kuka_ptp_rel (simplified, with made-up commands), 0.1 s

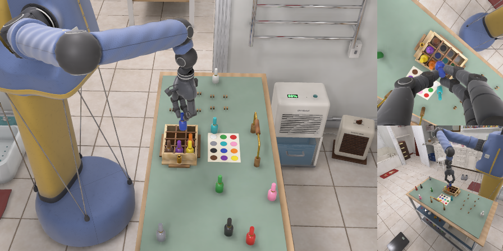R joints 117 37 -116 118 -71 17 29, 660 -165 182, -4 2 -100, -77 64 4, 3, tips 0 -12 176, 15 17 179, -15 10 176. Torso joints 691. Base. Camera 1113 -1448 1309, -24 71 -66, 95 32 0

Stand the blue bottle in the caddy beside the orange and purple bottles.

PTP_REL {A1 -0.79, A2 0.39, A3 -0.35, A4 0.31, A5 0.34, A6 -1.08, A7 -0.11}
GRIP(0.0)
